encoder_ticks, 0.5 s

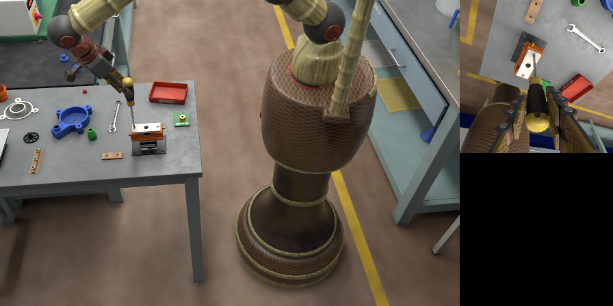R joints -23 48 1 70 -10 86 166, 631 205 1119, -33 -32 -89, 65 -76 4, 31. Torso joints 338. Base. Camera 232 1214 1974, 5 -67 -74, -100 -9 2
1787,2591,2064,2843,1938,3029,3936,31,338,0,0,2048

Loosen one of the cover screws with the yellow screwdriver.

1822,2422,2120,3030,2008,2733,3935,0,338,0,0,2048
